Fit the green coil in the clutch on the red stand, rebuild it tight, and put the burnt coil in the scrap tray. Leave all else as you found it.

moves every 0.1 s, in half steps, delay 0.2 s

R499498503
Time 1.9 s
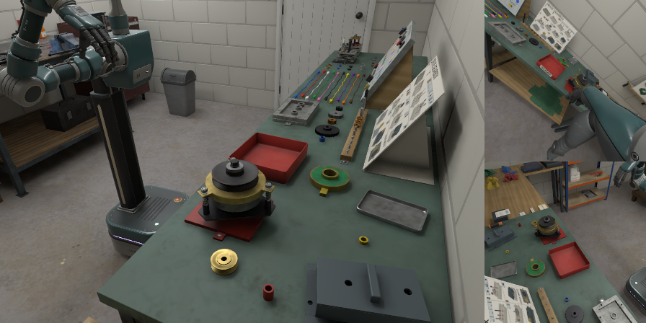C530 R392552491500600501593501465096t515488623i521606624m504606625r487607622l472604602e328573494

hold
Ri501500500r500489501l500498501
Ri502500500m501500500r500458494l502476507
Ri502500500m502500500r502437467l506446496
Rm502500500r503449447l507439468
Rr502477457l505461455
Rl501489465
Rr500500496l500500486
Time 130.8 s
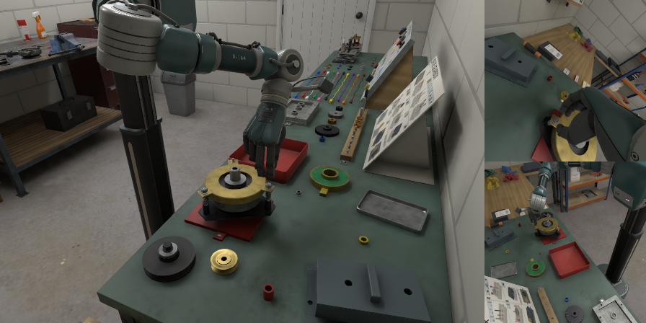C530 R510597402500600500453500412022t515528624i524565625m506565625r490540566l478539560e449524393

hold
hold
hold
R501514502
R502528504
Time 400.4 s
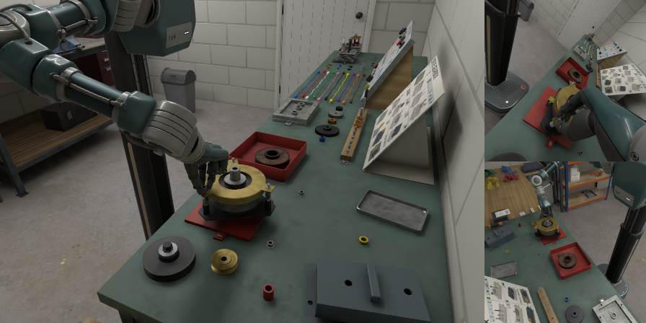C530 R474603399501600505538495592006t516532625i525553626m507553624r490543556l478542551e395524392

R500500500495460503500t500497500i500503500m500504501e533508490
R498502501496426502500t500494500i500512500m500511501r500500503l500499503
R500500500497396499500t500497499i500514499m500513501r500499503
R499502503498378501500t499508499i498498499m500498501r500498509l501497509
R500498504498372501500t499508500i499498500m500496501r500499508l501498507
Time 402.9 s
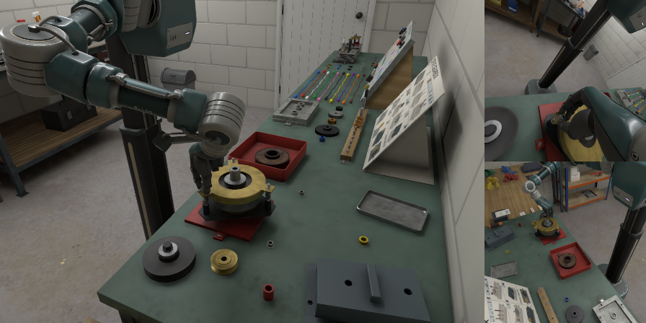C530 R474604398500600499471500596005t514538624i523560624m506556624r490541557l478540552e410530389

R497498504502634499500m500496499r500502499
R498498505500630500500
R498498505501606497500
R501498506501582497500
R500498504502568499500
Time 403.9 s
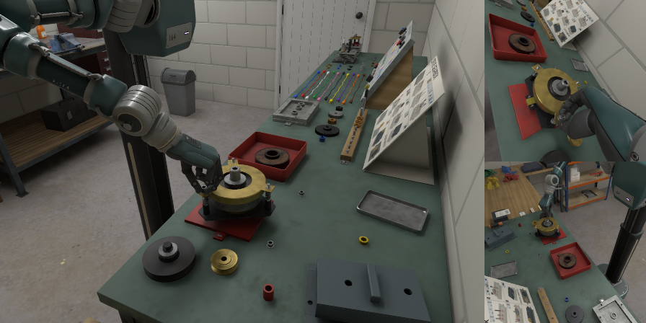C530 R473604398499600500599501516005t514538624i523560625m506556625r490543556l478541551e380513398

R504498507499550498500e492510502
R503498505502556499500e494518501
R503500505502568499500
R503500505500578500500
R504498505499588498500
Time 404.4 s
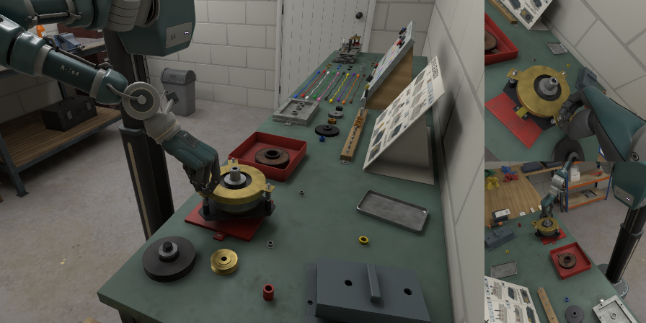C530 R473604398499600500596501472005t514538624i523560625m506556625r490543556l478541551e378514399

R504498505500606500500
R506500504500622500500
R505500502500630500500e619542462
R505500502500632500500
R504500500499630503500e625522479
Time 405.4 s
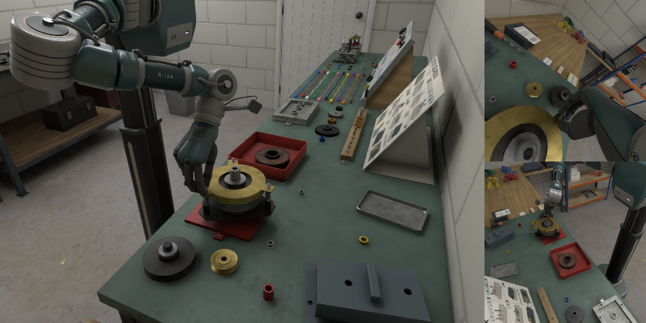C530 R474604399500600500449500414006t513537624i523559624m505556625r490543556l478541551e417528389

R501500502t501499499i500504500m500502499
R499500503500492500500t502494500i500505501m500507500r500498502l500499501
R499500503500476500500t502494500r500499504l500499503
R497498504500450500500i500502500m501505500r500498507l501497504
R497498504500414500500t501499500i500499500l501499505
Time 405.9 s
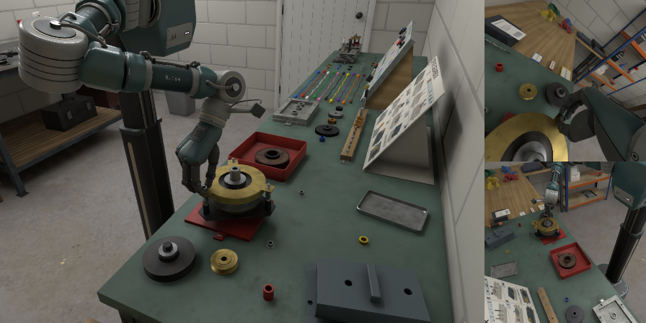C530 R474604399500600500441500420014t514533624i523564625m505560625r490543556l478541551e419529389

R495498504500386500500r500500504
R495498504500374500500r500500502l500500503
R497498504500372500500r500500502
R499500503499370498500l500500502
R498498501499378498500r500499501
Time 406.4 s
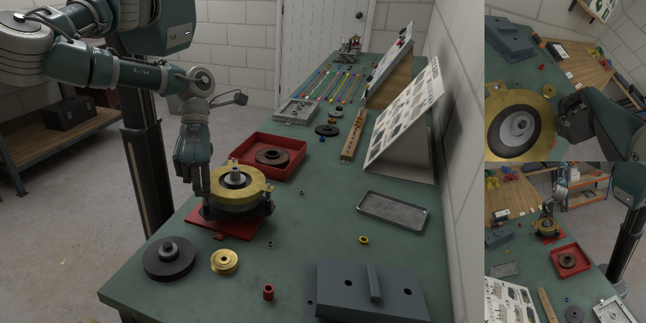C530 R474604399499600500511500401021t515529624i523565625m506565625r490541564l479539557e402525390

R498498501499396498500i501500500r500499501
R501498502501414497500
R501498502502424499500
R500498500501434497500
R500498500501442497500e489494505
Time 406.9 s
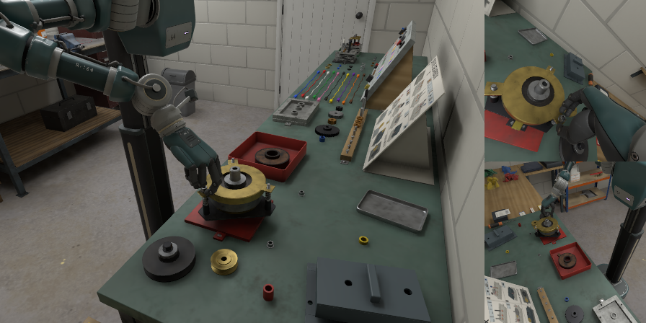C530 R473604399498600500588501452021t515529624i524565625m506565625r490540565l478539559e380517398

R500498500499448498500
R501498502499448498500
R499500503500448500500
R501500502500444500500
R502498504500440500500
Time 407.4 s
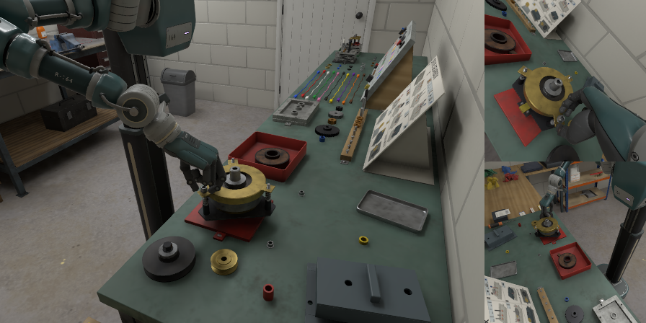C530 R473604398499600500600501501021t515529624i524565625m506565625r490540566l478539559e378515399

R503498505500436500500
R501498506500434500500
R500498504500416500500
R502498504500392500500
R502500504500376500500
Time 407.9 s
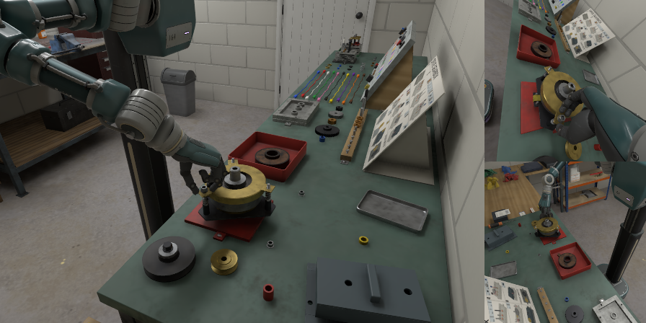C530 R473604398499600500587501550021t515529624i524565625m506565625r490540566l478539559e383517396

R502500504500372500500
R499500503500370500500e599528478
R499498503500370500500
R499498503498370501500
R497500504498370501500t500501500i500499500m500499500
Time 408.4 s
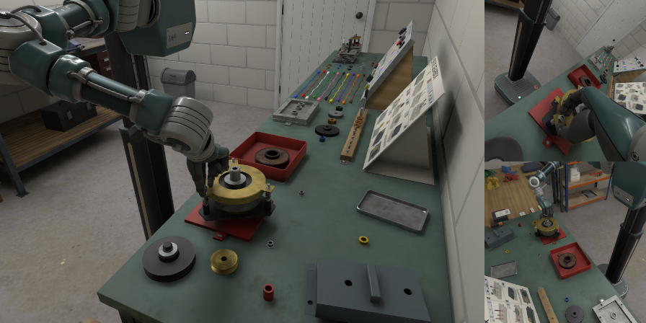C530 R474604398500600500504500600021t515529624i524565625m506565625r490540566l478539559e403525390

R499500503496370502500t500505500i500496500m500496500e575508499
R499500503496374502500
R499500503496394502500t500504500i500496500m500496500
R497500504498424501500t500504500i500495500m500496500
R498500501498458501500t500504500m500496500
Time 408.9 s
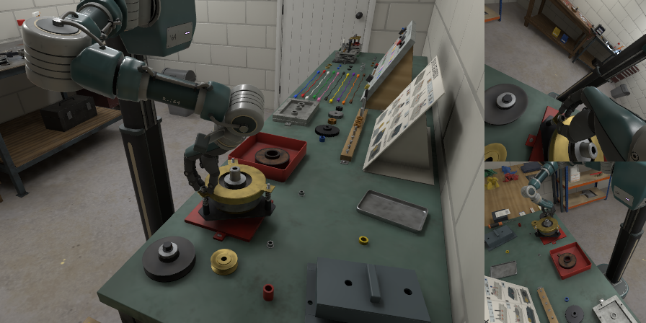C530 R474604399500600501412500548015t515532624i524562625m506562625r490540566l478539559e422528389

Rt500504500i500495500m500496500
Rt500499500i499500500m500496500
Rt500505498i499498499m500499499
Rt501511496i498496498m500497498r500500498l501500498
R499500503499506498500t501516495i499493498m499495497r500500497
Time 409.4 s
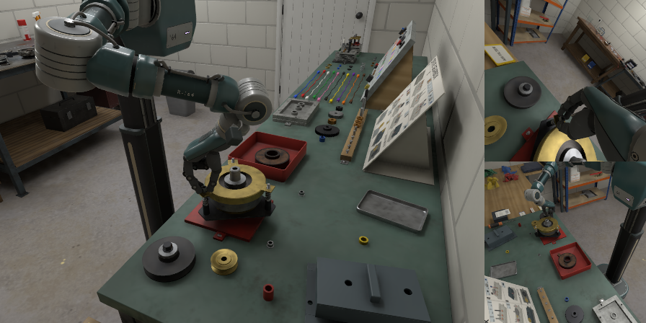C530 R474604399499600500401499514009t515534625i524558626m507558626r490540566l478539559e425529389

R499498503500526500500m499494497l501500497
R497498504500554500500t501513496i499493498r500500497
R497500504500588500500t500509497i499495498m500496498r500500497l500500498e475498499
R497500504499614498500t500508497i499496498l500500498
R497498504500626500500t502509497r500500497l500500498
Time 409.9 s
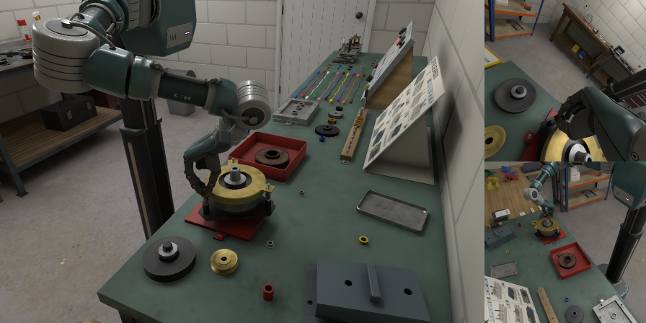C530 R474604398499600500407499538005t515537624i524556625m506558625r491540562l479539556e424529389

R497498504500628500500t503510497m500495498l500501498
R497498504500628500500t503512496i498496499r499501497l500501498
R498498505499628498500t503513496m500494498l500501498
R498498505499628498500i498495499
R500498504499628498500t504513496i499494498r500501499l500501499
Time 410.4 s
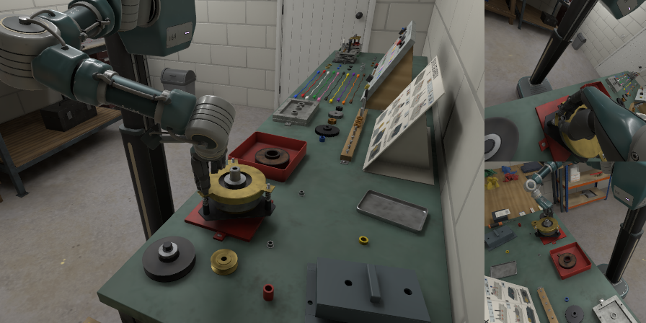C530 R473604398499600500490500600005t514537624i524556625m506558625r490541558l479540553e409527389

R500500504499628498500l500501499
R500498504499618498500
R500498504501596497500r500502499
R500500504500574500500e460482518
R502500504500562500500
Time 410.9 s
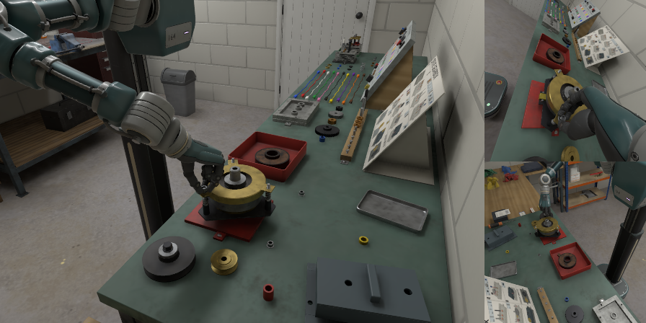C530 R473604398499600500582501557004t514537624i524555625m506557625r490542557l478542551e386518395

R502500504500560500500
R499498503500556500500
R502498504500552500500
R502500504500550500500
R502500504500552500500
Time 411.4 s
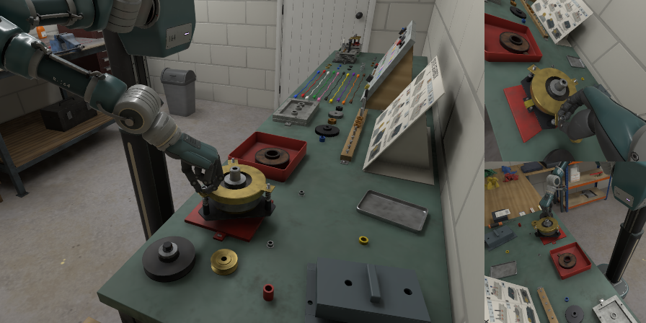C530 R473604398499600500600501508004t515537624i524556625m506557625r490543556l478542551e379514398

R502500504500554500500
R502500504500560500500
R502500504500570500500
R502498504500576500500
R502500504500590500500
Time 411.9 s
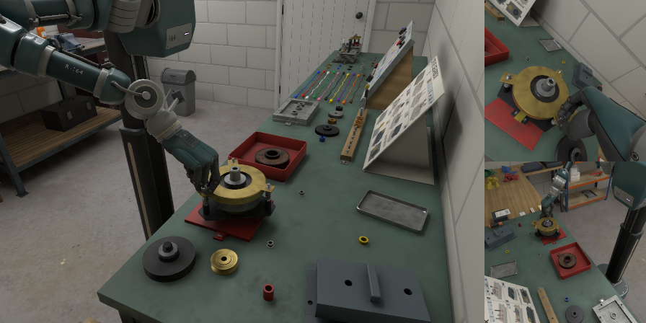C530 R473604399500600500592500462004t515537624i524556625m506557625r490543556l478542551e379515399

R504500503500608500500
R503500501501624502500e605540460
R503500501501630502500
R503500501499630503500e628526471
R501500502499630503500t504512496m500494497
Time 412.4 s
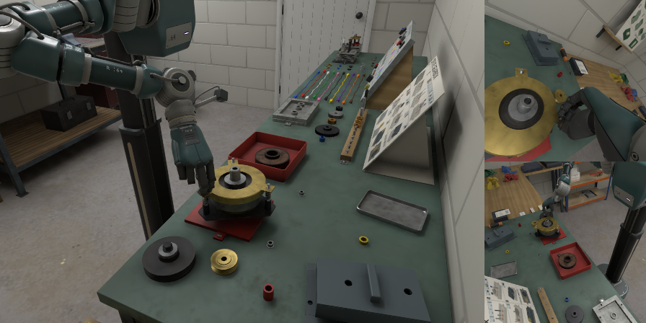C530 R473604399501600501529501404004t515537624i524556625m506557625r490543556l478542551e392523392

R501500502499610503500t502506498i499498499m500497499
R501498502501582502500t501500500i500501500m500500501
R499498503501548502500t500499500m500501500
R499498503501522502500t500498500i500502500m500502500
Rt500498500i500503500m500502499
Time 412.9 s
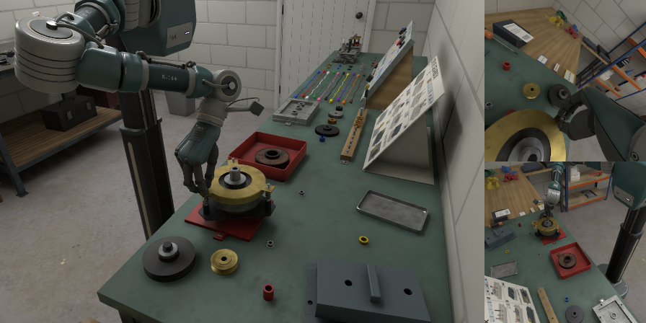C530 R474604399501600499443500418006t514536624i524556625m506558626r490543556l478542551e417529389

Rt501497500i500504500m500503500
R497498504500486500500t501495500i500508500m500507500r500499502l500499501
R497498504500468500500i500506500m500505500r500498506l501498505e481484498
R496498502500436500500r500498504l500499504
R498498501500404500500r500497504l500499503
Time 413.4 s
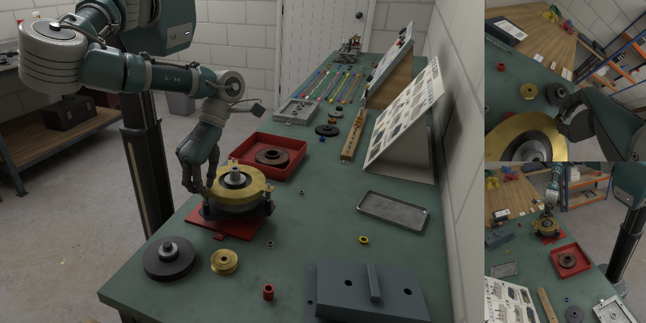C530 R474604399500600500443500418017t515531624i524563625m506564625r490542557l478541552e418529389

R497498504500382500500r500498503l500500502
R495498504500372500500r500499503
R497498504500370500500r500500502l501500502
R497498504499370498500r500500502
R499498503499384498500l500500502
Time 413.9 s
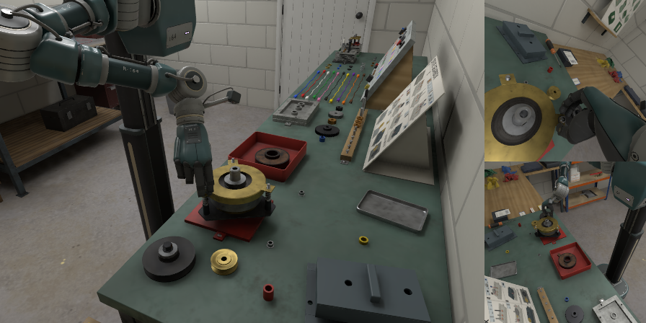C530 R473604399499600500528501404021t515529624i524565625m506565625r490539563l478540557e400524390

R498498501499404498500r500501501
R500498500501418497500r500501501
R500498500501426497500
R500498500501436497500l501499501
R500498500500444500500
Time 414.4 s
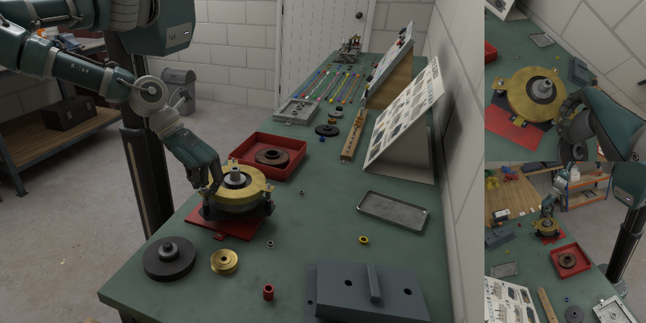C530 R473604399499600500592501461021t515529624i524565625m506565625r490540565l478540559e379516398

R501498502500448500500
R501500502500448500500
R500500504499448498500
R500500504500444500500
R500500504500438500500
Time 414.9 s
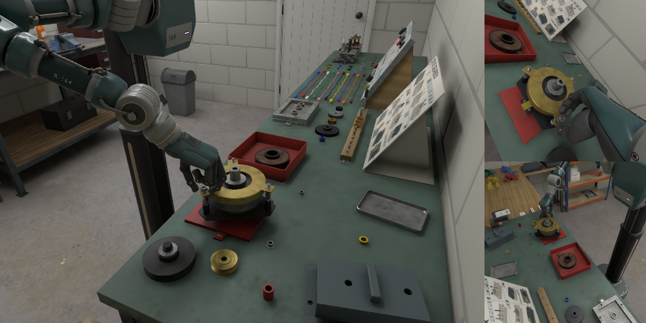C530 R473604398499600500600501508021t515529624i524565625m506565625r490540566l479539560e379514399

R503498505500436500500
R503498505499430498500
R502498504500408500500
R499498503500386500500
R502498504500374500500e591536469
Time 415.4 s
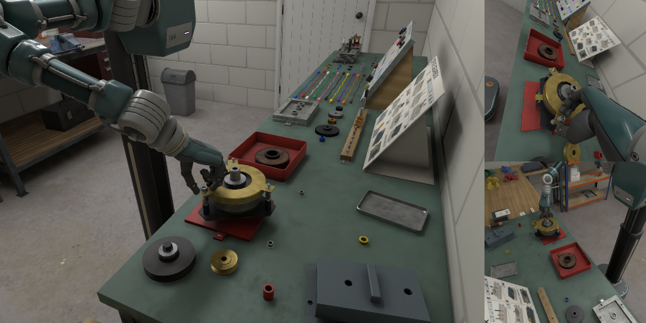C530 R473604398499600499581501559021t515529624i524565625m506565625r490540566l479539560e384517396

R502500504500372500500
R501498502500370500500
R497500504499370503500
R499498503498370501500e594520492
R499500503498370501500
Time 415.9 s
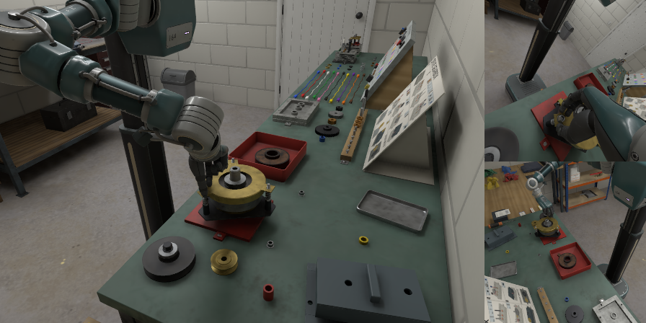C530 R474604399501600501486499599021t515529624i524565625m506565625r490540566l479539560e405525390

R498500501498370501500
R497500504496378502500t500503500i500498500m500497500e552504501
R499500503496404502500t500504500i500496500m500496500
R499500503496434502500t500504500m500496500
R498502501498466501500t500504500i500496500m500496500
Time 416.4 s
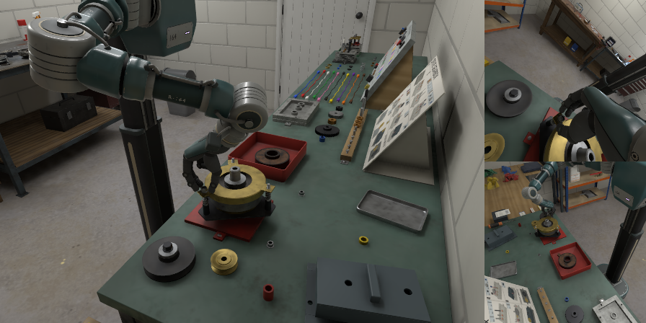C530 R474604399500600501406500535018t515531624i524564625m506564625r490540566l479539560e423529389

Rt500504500i500496500m500496500
Rt500504500i500496500m500496500
Rt500502500i500496500m500495500
Rt500499500i499500500m500498500
Rt501506498i499498499m500498499
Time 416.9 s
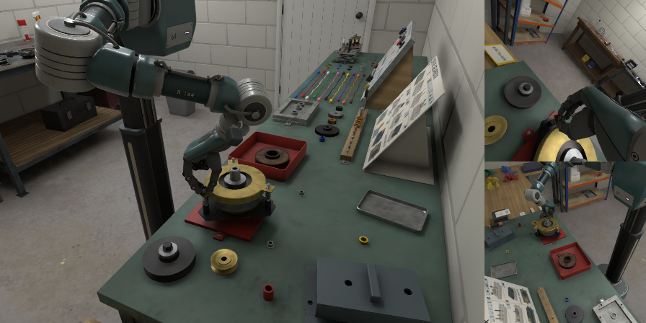C530 R474604399499600500401499514008t515535625i524558625m506558626r490540566l479539560e425529389

Rt501512496i499496498m500497497r500500497l500500498
R499500503499512498500t502516495i499494498m500495497
R499500503500532500500t502514495m500494497r500500497l501500497
R497500504500566500500i498494498r500500497l501501497
R497500504500598500500r500500497e472494498
R497500504500620500500t501512496r500500497l500500498
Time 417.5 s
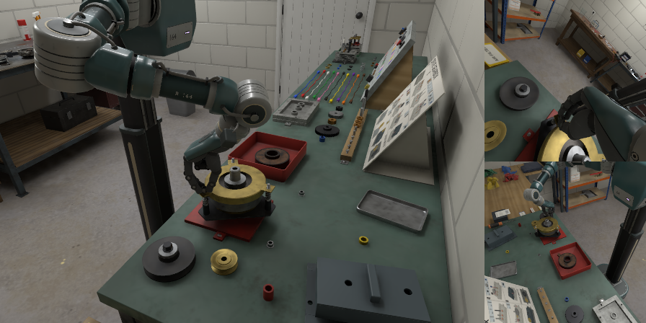C530 R474604398499600500404499528005t515538624i524558625m506558625r490540563l479539557e425529389

R497498504500628500500r500500497l500500498
R497498504499628498500
R497498504499628498500r500501498l500501498
R497498504499628498500
R498498505500628500500
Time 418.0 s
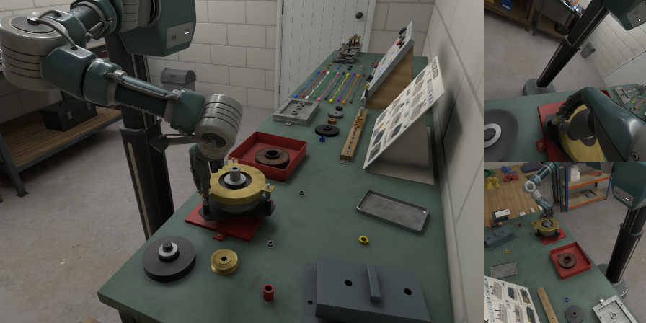C530 R474604398499600500475500597005t515537624i523558625m506557625r491540559l479540553e412527389

R500498504500628500500t500513496i499494498r499501499l500501499
R500498504500628500500
R500498504499612498500
R500498504499586498500r500501499l500501499
R500500504499568498500
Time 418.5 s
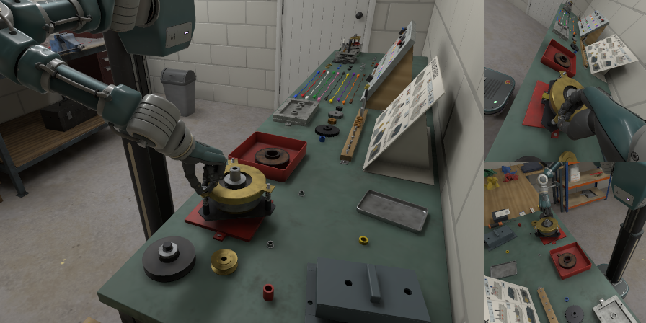C530 R473604398499600500575501566005t515537624i524558625m506557625r490541557l478541552e389520394

R502500504500562500500
R502498504500560500500e478492511
R502498504500556500500
R502498504500552500500
R502498504500550500500
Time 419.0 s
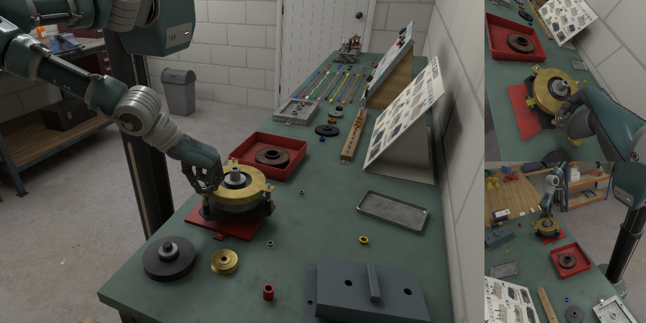C530 R473604399499600500599501514005t515537624i524557625m506557625r490542556l478542551e380514398

R502500504500550500500
R502500504500554500500
R502500504500564500500
R502500504500572500500
R502500504500578500500
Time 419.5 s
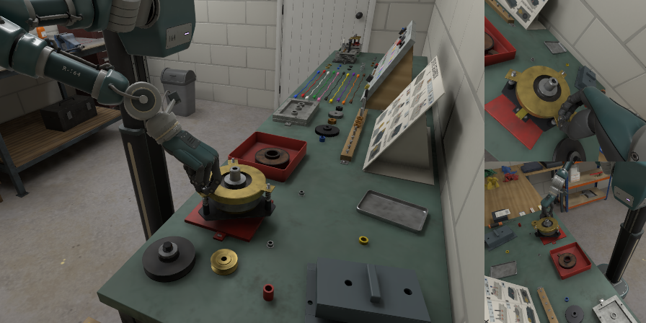C530 R473604399499600500595501470005t514537624i524557625m506557625r490542556l478542551e378515399

R502500504500596500500
R503500501500614500500e584538463
R503500501500626500500e612538461
R503500501501630502500
R501500502501630502500
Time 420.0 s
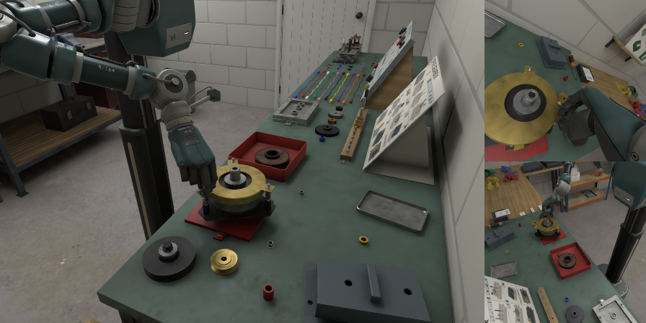C530 R473604399500600500544500410005t514537624i524557625m506557625r490542556l478542551e389521394

R501500502501628502500t502511497i499496499m500495498r500501500e609522487
R501500502499604503500t501504499i500499500m500498500
R499500503500574504500t501500500i500501500m500501500r500499500
R499500503501538502500t501499500i500502500m500501500r500499500
Rt501498500i500502500m500502500
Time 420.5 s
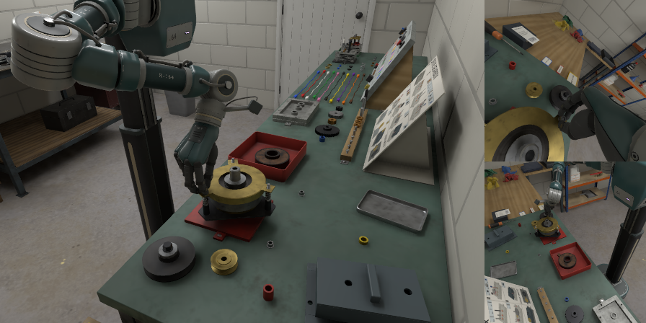C530 R474604399500600499448499415007t513536624i524557625m506558625r490543556l478542551e416528389

R497498504t501498500i500503500m500502500
R497496504501496502500t501495500i500505500m500505500r500500501l500500501
R499496503501482502500t501495500m500505500r500500503l500498504
R499496503500462500500t501496500i500503500r500499504l500499503
R497498504500428500500r500499507l501498505
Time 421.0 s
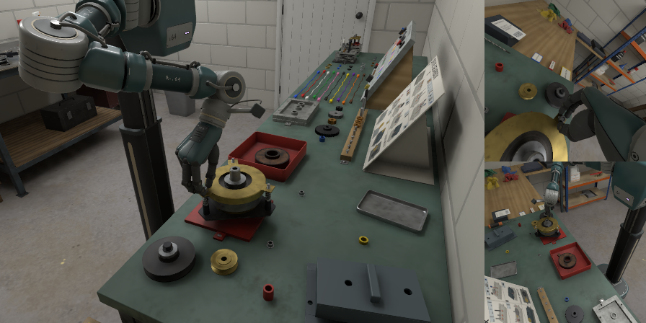C530 R474604399500600500441500420016t514532625i524562625m506562625r490542557l478542552e419529389

R497498504500396500500i500501500l500500503
R495498504500376500500r500500504
R497498504499370498500r500500502l500500502
R497498504499370498500r500500502l501499503
R499498503499372498500
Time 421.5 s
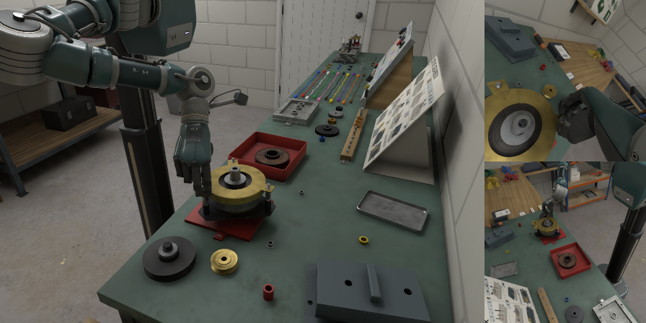C530 R474604399499600500513500401021t514529625i524564625m506565625r490541564l478540557e404525390

R499498503499388498500
R498498501501408497500
R498498501502422499500
R500498500502430499500
R500498500499438498500
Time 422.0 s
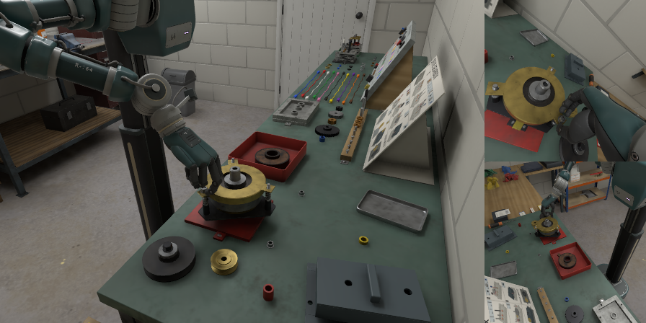C530 R473604399499600500588501453021t514529625i524565625m506565625r490541566l479539560e380517398

R500500500499446498500e496496502
R500500500499448498500
R501500502500448500500
R499500503500446500500
R500500504500442500500
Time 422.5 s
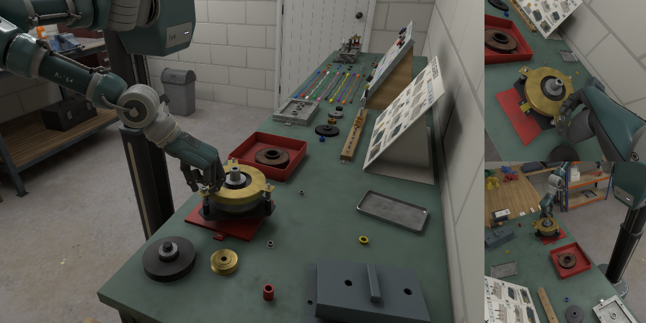C530 R473604398499600500600501502021t514529625i524565625m506565625r490541566l479539560e378515399

R503498505499438498500
R503496505501436497500
R500498504500426500500
R500498504500402500500
R502498504500382500500
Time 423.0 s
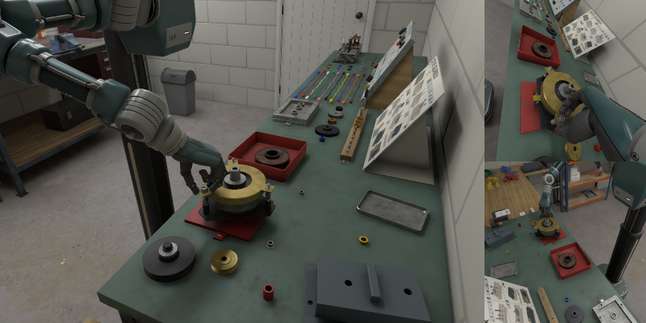C530 R473604398500600500586500551021t514529625i524565625m506565625r490541566l479539560e382517397

R502500504500372500500
R501500502500370500500e601532475
R499500503498370501500
R499498503498370501500
R497500504496370502500
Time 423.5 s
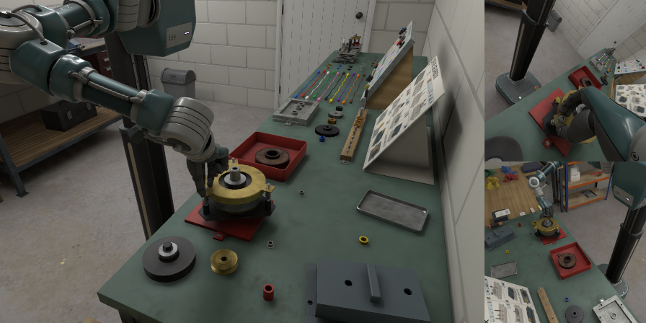C530 R474604398501600501502499600021t514529625i524565625m506565625r490541566l479539560e401525390

R499500503498370501500e577514498
R499500503498370501500
R499500503496384502500t501506500i500496500m500495500
R499500503496412502500e527496500
R498500501498446501500i500496500m500495500
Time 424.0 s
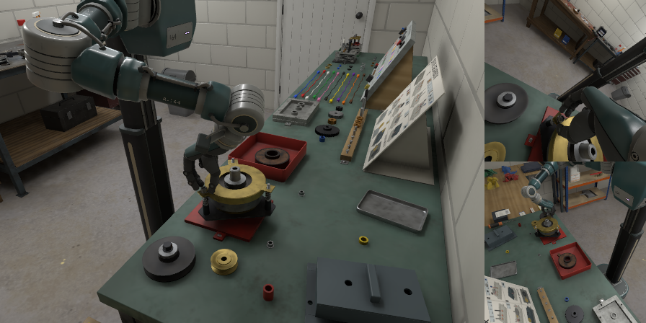C530 R474604399500600501411500546021t514529625i524564625m506565625r490541566l479539560e421529389

R498502501498474501500t500505500i500495500m500495500
Rt500505500m500495500
Rt500500499i500495500m500495500
R499502503t500504498i499499499m500498499
Rt501510497i499497499m500497498r500500498l500500498
